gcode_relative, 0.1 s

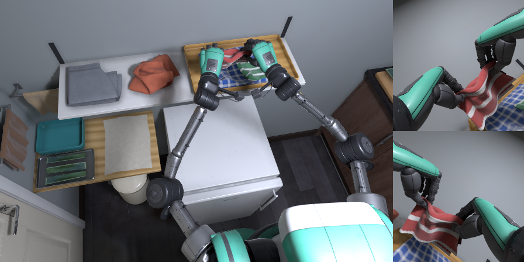R 680 -7 639, 79 24 -57, 54 20 82, 3, tips 18 34 125, 21 52 126, 4 52 126, -13 47 122, -27 49 110. L 681 96 638, 78 -24 -57, -54 20 -82, 2, tips 14 -32 125, 21 -48 125, 4 -50 125, -13 -47 121, -28 -49 109. Base. Camera 18 328 1360, 45 -12 -88, -19 -98 4

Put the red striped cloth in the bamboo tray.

T1 G91 G1 X11.3 Y0.8 Z-1.0 A-0.1 B-0.6 C0.0 S0.0
T2 G91 G1 X11.1 Y1.0 Z-1.4 A0.1 B-0.7 C0.2 S0.0
